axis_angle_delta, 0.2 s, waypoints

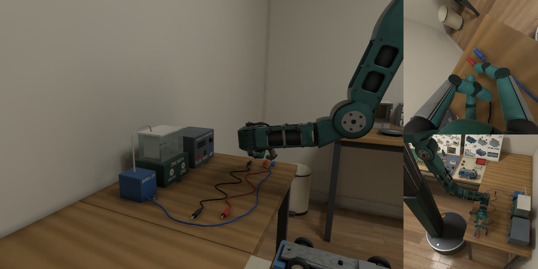R 386 -243 53, -14 -71 -69, 13 68 -72, 25, tips 0 30 106, 14 8 152, -14 8 152. Base. Camera 373 749 354, 24 -94 -23, -97 -25 -1

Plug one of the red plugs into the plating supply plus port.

position: 0.0 0.0 -1.5; gripper: 2.4; thumb: 0.0 0.0 0.0; index: 0.0 0.0 0.0; middle: 0.0 0.0 0.0
